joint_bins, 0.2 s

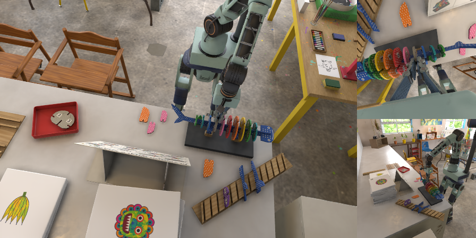R joints -44 25 -44 110 22 53 -9, 470 62 178, 0 0 -100, -2 -100 0, 5. Torso joints 425. Base. Camera 1120 -94 1100, -55 -1 -83, -15 98 9

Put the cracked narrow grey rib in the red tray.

125 121 125 122 121 138 134 0 128 128 128 128
